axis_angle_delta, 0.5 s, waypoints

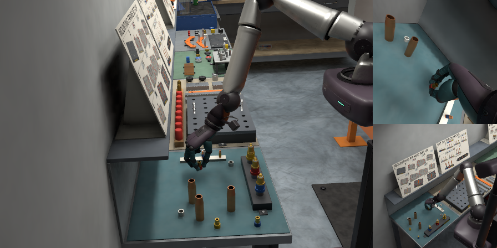R 558 -32 45, 0 0 -100, 97 26 0, 10, tips 15 34 124, 24 57 126, 6 59 125, -9 40 60, -21 40 55. Base. Camera 650 1075 753, -5 -89 -45, -100 8 -6

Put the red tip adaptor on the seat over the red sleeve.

position: -10.5 4.3 5.9; rotation: 0.00 0.00 1.00 44.0; gripper: 0.0; thumb: 0.2 1.6 -0.5; index: -0.2 -0.9 -0.3; middle: 0.0 -0.7 -0.3; ring: -0.1 0.0 -0.3; little: 0.0 0.1 -0.3
base: 0.0 0.0 0.0
